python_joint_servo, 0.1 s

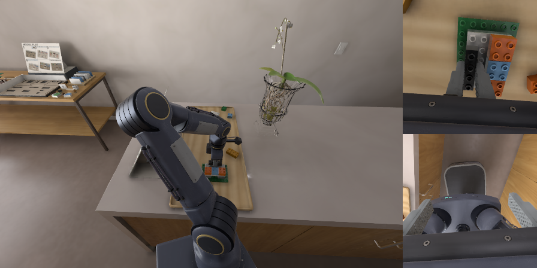R joints -41 18 1 59 -17 115 36, 368 -77 446, 0 0 -100, 0 -100 0, 110. L joints -31 -25 -82 122 -47 54 -45, 162 492 66, 0 0 -100, -30 -95 0, 14. Torso joints 580. Base. Head 76 44. Camera -9 81 678, 17 70 -70, 97 -24 0
right.servo_j([-0.715, 0.318, 0.016, 1.036, -0.291, 2.010, 0.635])
right.gripper.move(0.110)
left.servo_j([-0.547, -0.437, -1.434, 2.125, -0.826, 0.942, -0.785])
left.gripper.move(0.014)
torso.move(0.580)
base.move(0.000, 0.000, 0.000)
head.move(1.326, 0.769)

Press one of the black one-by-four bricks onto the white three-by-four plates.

left.servo_j([-0.586, -0.437, -1.484, 2.132, -0.843, 0.917, -0.772])
left.gripper.move(0.000)
